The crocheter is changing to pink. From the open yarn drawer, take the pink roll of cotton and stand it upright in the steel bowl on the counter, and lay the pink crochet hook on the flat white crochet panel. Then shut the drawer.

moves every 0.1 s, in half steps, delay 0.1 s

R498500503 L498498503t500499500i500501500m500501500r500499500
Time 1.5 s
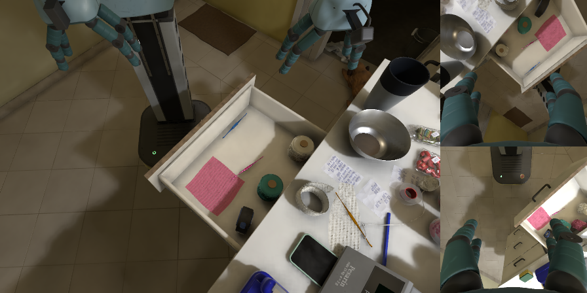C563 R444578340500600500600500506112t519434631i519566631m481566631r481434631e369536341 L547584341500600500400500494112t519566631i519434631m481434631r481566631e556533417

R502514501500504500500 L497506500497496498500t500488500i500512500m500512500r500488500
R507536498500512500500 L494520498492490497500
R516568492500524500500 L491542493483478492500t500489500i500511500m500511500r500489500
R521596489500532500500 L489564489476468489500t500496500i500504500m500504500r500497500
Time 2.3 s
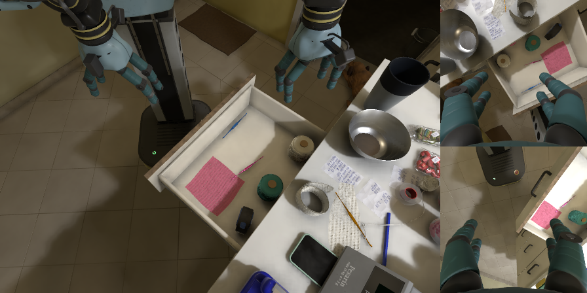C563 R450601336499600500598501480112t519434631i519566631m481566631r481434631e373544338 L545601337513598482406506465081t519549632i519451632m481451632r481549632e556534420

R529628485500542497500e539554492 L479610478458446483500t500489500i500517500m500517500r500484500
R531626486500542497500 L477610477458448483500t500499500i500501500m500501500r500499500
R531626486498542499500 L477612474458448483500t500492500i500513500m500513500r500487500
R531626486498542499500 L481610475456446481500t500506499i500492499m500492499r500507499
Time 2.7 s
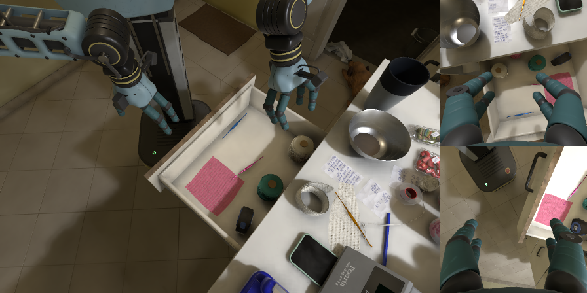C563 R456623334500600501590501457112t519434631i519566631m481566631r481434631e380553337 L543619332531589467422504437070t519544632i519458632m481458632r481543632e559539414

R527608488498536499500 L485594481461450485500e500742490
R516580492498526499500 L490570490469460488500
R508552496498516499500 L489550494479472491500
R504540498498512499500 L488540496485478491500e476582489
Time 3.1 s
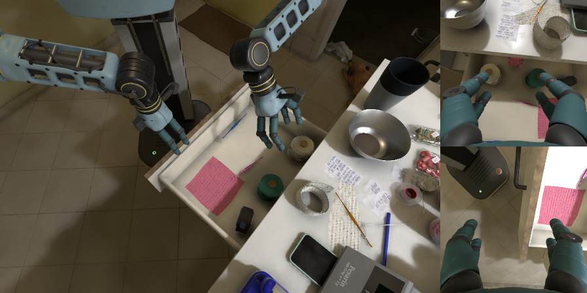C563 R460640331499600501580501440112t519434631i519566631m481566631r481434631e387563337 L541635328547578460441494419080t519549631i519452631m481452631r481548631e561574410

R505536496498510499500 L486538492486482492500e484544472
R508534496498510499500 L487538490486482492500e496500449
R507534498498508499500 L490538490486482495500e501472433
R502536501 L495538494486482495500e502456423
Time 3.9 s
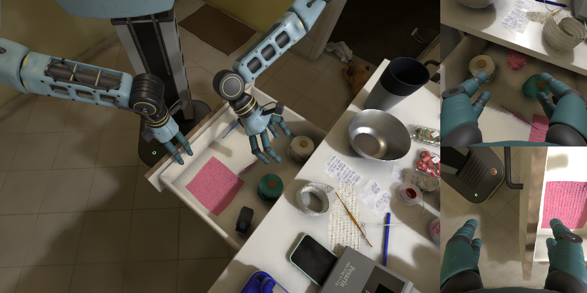C563 R462653330500600500575500434112t519434631i519566631m481566631r481434631e391570339 L538648325562567459460483410082t519549631i519451631m481451631r481549631e557578393

R490538510 L497526498491486495500e480502454
R485524513 L497514498
R480510520
R476502522
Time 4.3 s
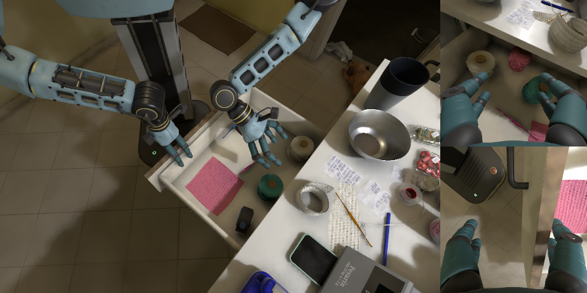C563 R460659332500600500575500434112t519434631i519566631m481566631r481434631e391573339 L538652324567564461466479408082t519549631i519451631m481451631r481549631e554577385

R474498523 L498498503
R474498523
R477498520i500497501m500497501
hold
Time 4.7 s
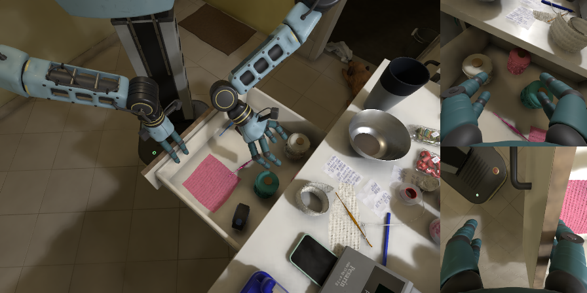C563 R457659335500600500575500434112t519434631i519568630m481568630r481434631e387573338 L538652324566564461466479408082t519549631i519451631m481451631r481549631e554577385

R495496504i500496502m500496502
R506488495i500495502m500495502
R511470489i500494503
R510444490i500495502m500495502e508470496
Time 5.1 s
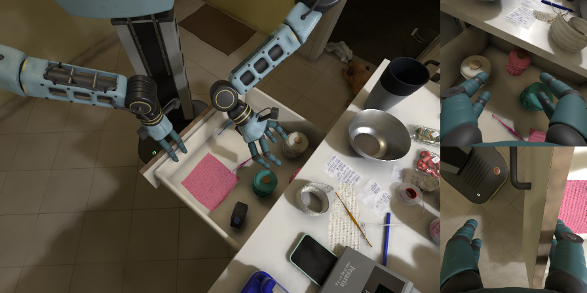C563 R456658335500600500575500434112t519434631i519567631m481567631r481434631e386572338 L538652324566564461466479408082t519549631i519451631m481451631r481549631e554577385

R498428493i500499500m500499500
R471428495i500502499m500501500
R438442495m500502499
R401466494
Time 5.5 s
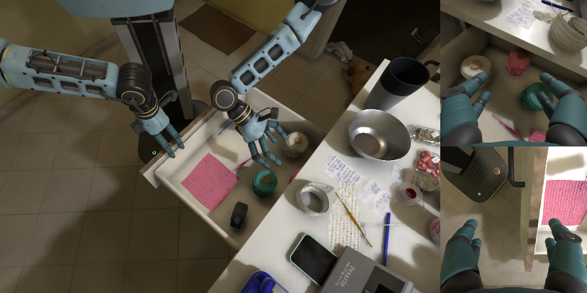C563 R455647334500600499575499434112t519434631i519565632m481565632r481434631e384566337 L538652324566564461466479408082t519549631i519451631m481451631r481549631e554577385

R378484494e389472500
R365496494
R362500495
R361500493
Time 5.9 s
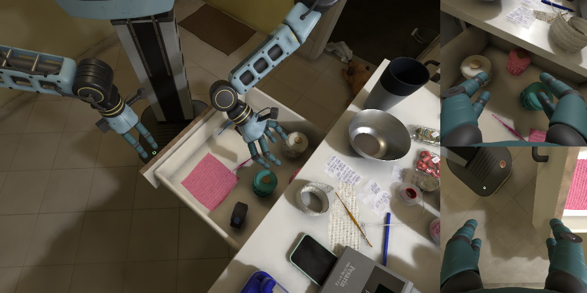C563 R435644332501600499575499434112t519434631i519566631m481566631r481434631e366561337 L538652324566564461466479408082t519549631i519451631m481451631r481549631e554578385

R361500493e380484541
R361502493e385484550
R362502492
R364502493
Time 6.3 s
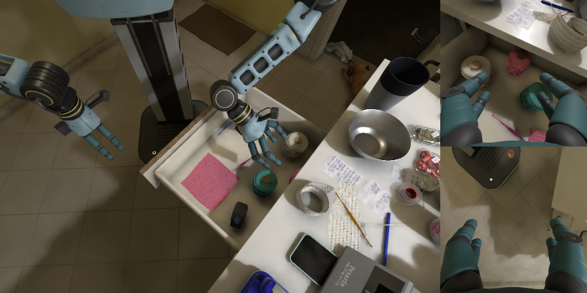C563 R412644331501600499575499434112t519434631i519566631m481566631r481434631e345559343 L538652324566564461466479408082t519549631i519451631m481451631r481549631e554577385

R375502494
R398500497
R431500497
R463502499
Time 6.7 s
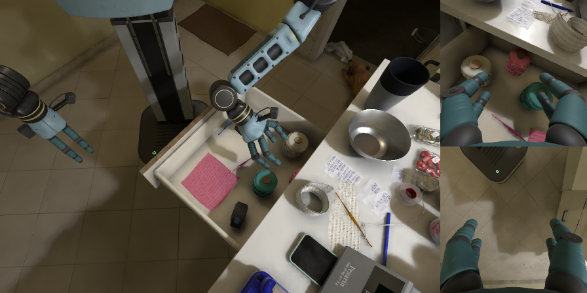C563 R392644330501600499575499434112t519434631i519566631m481566631r481434631e328558355 L538652324566564461466479408082t519549631i519451631m481451631r481549631e554577385

hold
hold
hold
hold
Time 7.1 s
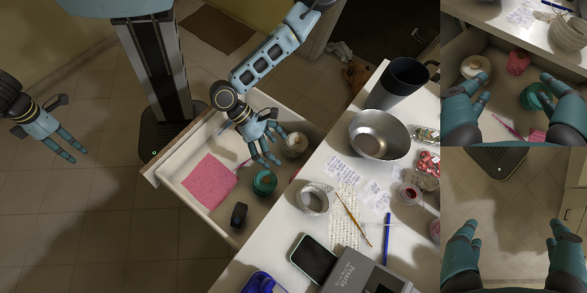C563 R389645329500600500575500434112t519434631i519566631m481566631r481434631e325558358 L538652324566564461466479408082t519549631i519451631m481451631r481549631e554577385

hold
R500498503
R499498504 L499498504
hold
hold
L499498502
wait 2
L515502497
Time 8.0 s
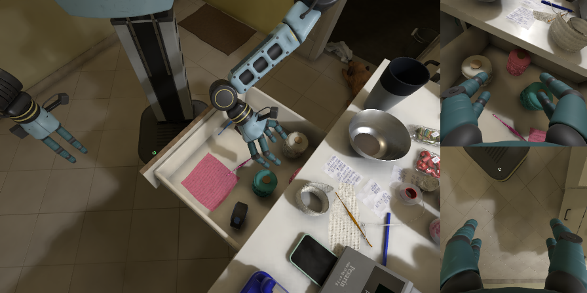C563 R389644330500600500575500434112t519434631i519566631m481566631r481434631e325558358 L538652325566564461466479408082t519549631i519451631m481451631r481549631e554577385

L530506490498500499500
L541514483
L538522481500500500500
L534526479
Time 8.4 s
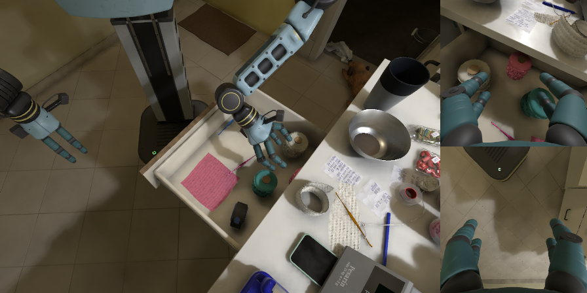C563 R389644330500600500575500434112t519434631i519566631m481566631r481434631e325558358 L543653322567563461466479408082t519549631i519451631m481451631r481549631e555577386

L532528479502500501500
L530528480
L530528480502500501500
L530528480
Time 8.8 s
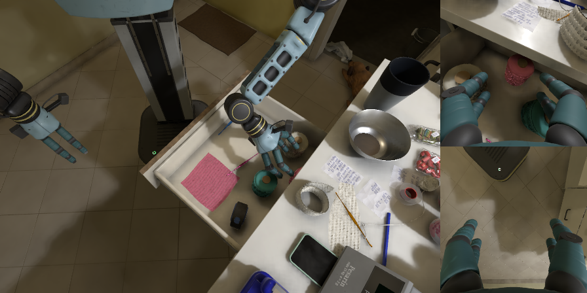C563 R389644330500600500575500434112t519434631i519566631m481566631r481434631e325558358 L549659319567564462466480408082t519549631i519451631m481451631r481549631e554578385

L530528480502500501500
L530528480503502500500
L528526481506502499500
L526522480510502497500
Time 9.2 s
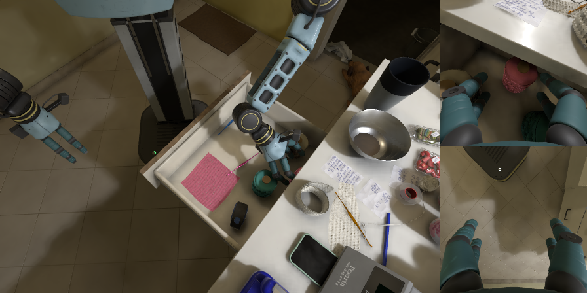C563 R389644330500600500575500434112t519434631i519566631m481566631r481434631e325558358 L554664315566565462466481408082t519549631i519451631m481451631r481549631e553579383

L523516480515502497500
L520512480518504496500
L519510479519504495500
L518510481518504493500
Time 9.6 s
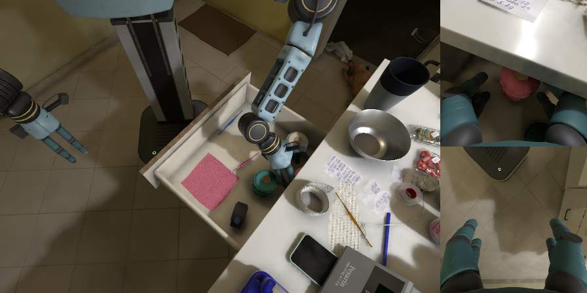C563 R389644330500600500575500434112t519434631i519566631m481566631r481434631e325558358 L558667311567567467464490407082t519549631i519451631m481451631r481549631e551581380

L515508484516502495500
L510504490510502497500
hold
hold
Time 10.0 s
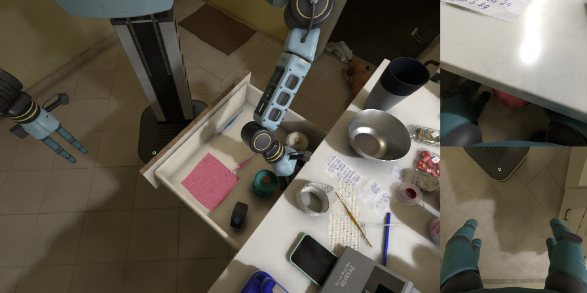C563 R389644330500600500575500434112t519434631i519566631m481566631r481434631e325558358 L561669309568567472463499407082t519549631i519451631m481451631r481549631e548582377

R499498502
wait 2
Lt500487500i500511500m500511500r500488500
hold
Lt500487500i500511500m500511500r500489500
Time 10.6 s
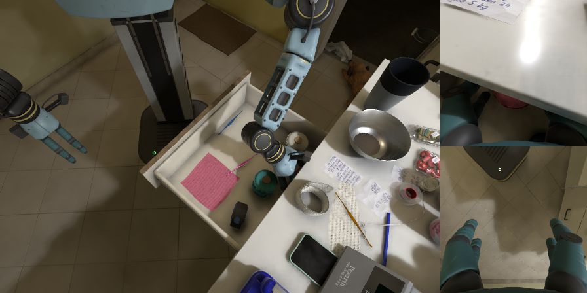C563 R389644330500600500575500434112t519434631i519566631m481566631r481434631e325558358 L561669308568567472463499407078t519547631i519452631m481452631r481547631e548582377

Lt500496501i500511500m500511500r500489500
Lt500502500i500512500m500512500r500488500
Lt500499500i500500499m500500499r500496500
Lt500493499i500505499m500506499r500493499
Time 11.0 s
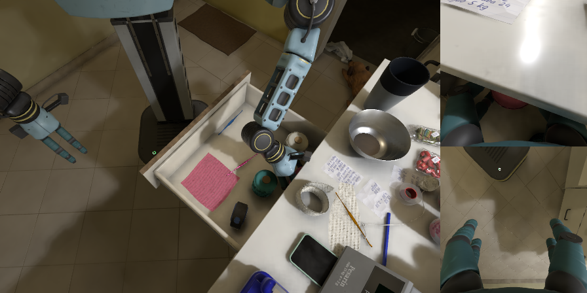C563 R389644330500600500575500434112t519434631i519566631m481566631r481434631e325558358 L561669308568567472463499407058t519538631i519464632m481463632r481536632e548582377

Lt500487498i500514497m500514497r500484497
Lt500485497i500521496m500522496r500479495
Lt500487498i500521496
Lr500481496
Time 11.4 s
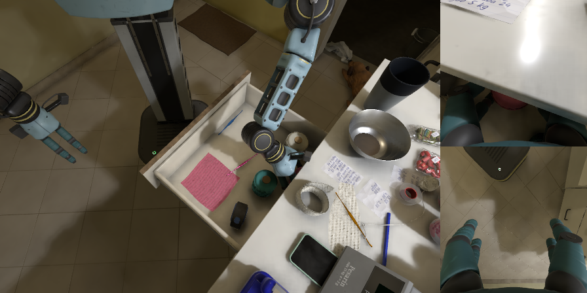C563 R389644330500600500575500434112t519434631i519566631m481566631r481434631e325558358 L561669308568567472463499407052t519534630i519465631m481464631r481534631e548582377

hold
Li500517497
hold
hold
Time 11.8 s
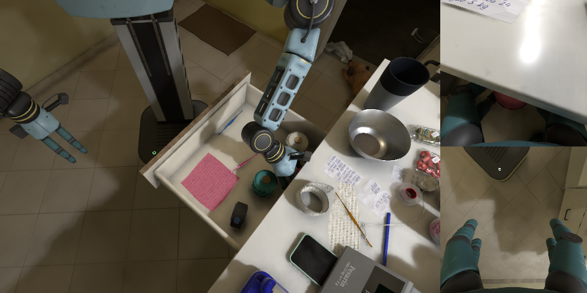C563 R389644330500600500575500434112t519434631i519566631m481566631r481434631e325558358 L561669308568567472463499407047t518532630i519468631m481468631r481531631e548582377

L494496511500494500500
L491492518499488502500
L486490527496480502500
L484486533495476504500
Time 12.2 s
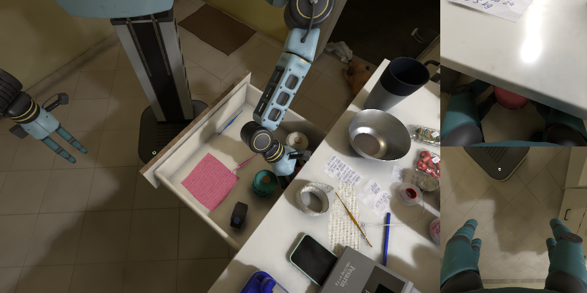C563 R389644330500600500575500434112t519434631i519566631m481566631r481434631e325558358 L560668310569568474465499406046t518531630i519469631m481468631r481531631e548582377

L483486535495476504500e501494498
L480484535495478504500
L475476532496484502500
L468470531
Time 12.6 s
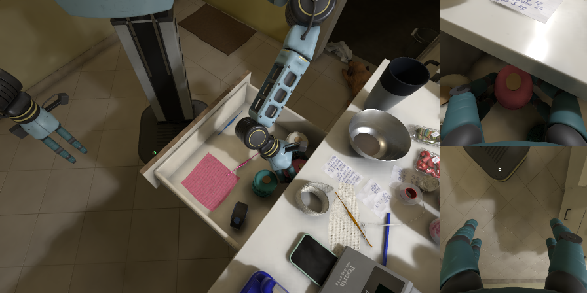C563 R389644330500600500575500434112t519434631i519566631m481566631r481434631e325558358 L558666315571568481478495403046t518531630i519469631m481468631r481531631e549581378

L465464529498496499500
L464464527
L464464527
L464462527
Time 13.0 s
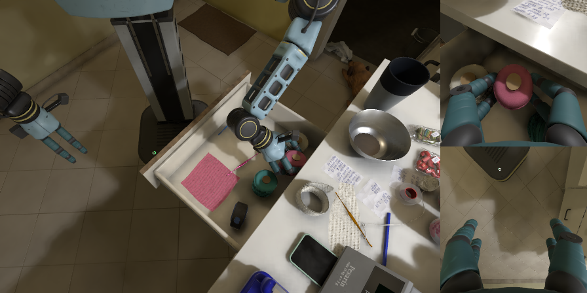C563 R389644330500600500575500434112t519434631i519566631m481566631r481434631e325558358 L552661320571568483482494402046t518531630i519469631m481468631r481531631e551579379

L462462526
L462462526
L462464526498500499500
L462464529
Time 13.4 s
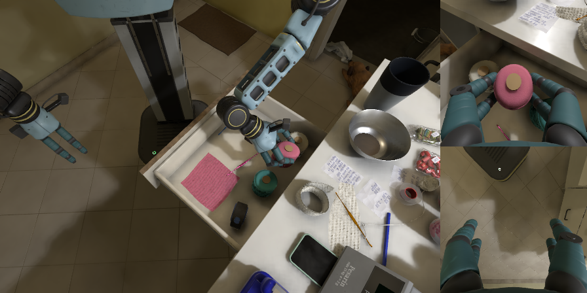C563 R389644330500600500575500434112t519434631i519566631m481566631r481434631e325558358 L546655325571568483482494402046t518531630i519469631m481468631r481531631e552577381

L462464529
L462462529
L461454528
L464446527500502500500
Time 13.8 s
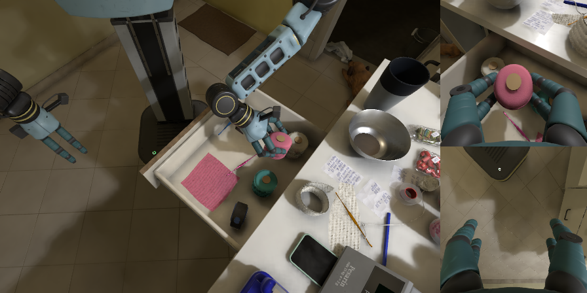C563 R389644330500600500575500434112t519434631i519566631m481566631r481434631e325558358 L539649329571568482481493402046t518531630i519469631m481468631r481531631e553576382

L479436524
L502432520502504501500
L545436507504506501500
L584444497506508502500
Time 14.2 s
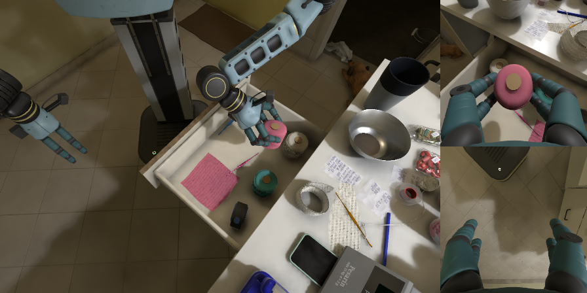C563 R389644330500600500575500434112t519434631i519566631m481566631r481434631e325558358 L535639333571568481480493402046t518531630i519469631m481468631r481531631e555573384

L609442491505508504500
L614436490505508504500
L609424491505510504500
L605416492503510502500
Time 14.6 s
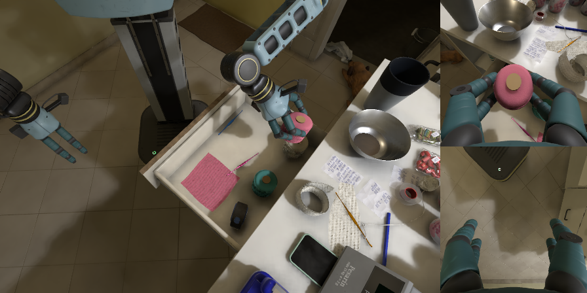C563 R389644330500600500575500434112t519434631i519566631m481566631r481434631e325558358 L551629332568570480476496403046t518531630i519469631m481468631r481531631e560566398

L603416494502510504500
L607422492502510504500
L614438490505510504500
L621456485505510504500
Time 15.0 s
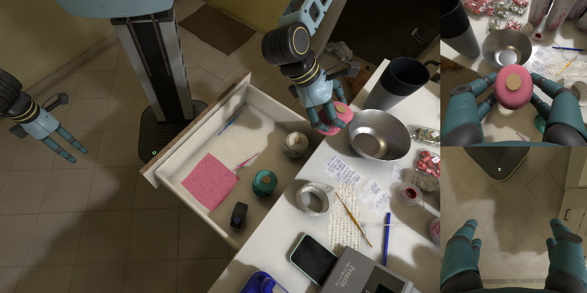C563 R389644330500600500575500434112t519434631i519566631m481566631r481434631e325558358 L569615330565573478470497405046t518531630i519469631m481468631r481531631e562561412

L623476482503510502500
L622492480503508502500
L601500484502508501500
L574504489
